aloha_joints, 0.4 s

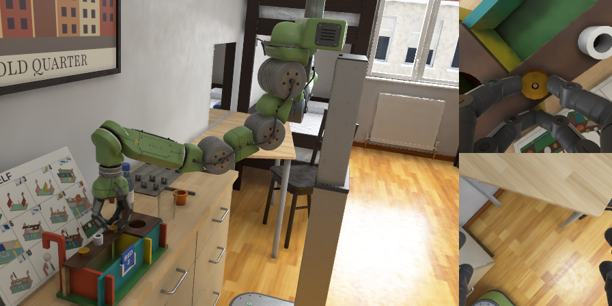R joints 91 -6 96 15 55 -107 82, 161 -721 225, 34 -28 -90, -71 -71 -5, 126, tips 18 -74 147, 18 74 147, -18 74 147, -18 -74 147. L joints 40 13 41 55 53 -139 -118, 461 516 112, 0 1 -100, 67 75 0, 18, tips 20 16 145, 18 -18 145, -18 -3 146, -18 6 146. Torso joints 755. Base. Camera -92 1393 686, 24 -92 -32, -96 -28 9
[0.695, 0.226, 0.714, 0.955, 0.924, -2.427, -2.068, 0.15, 0.020, 0.016, 0.145, 0.018, -0.018, 0.145, -0.018, -0.003, 0.146, -0.018, 0.006, 0.146, 1.587, -0.109, 1.680, 0.270, 0.954, -1.876, 1.424, 1.00, 0.018, -0.074, 0.147, 0.018, 0.074, 0.147, -0.018, 0.074, 0.147, -0.018, -0.074, 0.147, 0.755, 0.000, 0.000, 0.000]

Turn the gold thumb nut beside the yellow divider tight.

[0.697, 0.225, 0.712, 0.958, 0.924, -2.428, -2.081, 0.17, 0.020, 0.018, 0.145, 0.018, -0.019, 0.146, -0.018, -0.005, 0.146, -0.018, 0.007, 0.146, 1.587, -0.110, 1.682, 0.271, 0.955, -1.876, 1.424, 1.00, 0.018, -0.074, 0.147, 0.018, 0.074, 0.147, -0.018, 0.074, 0.147, -0.018, -0.074, 0.147, 0.755, 0.000, 0.000, 0.000]
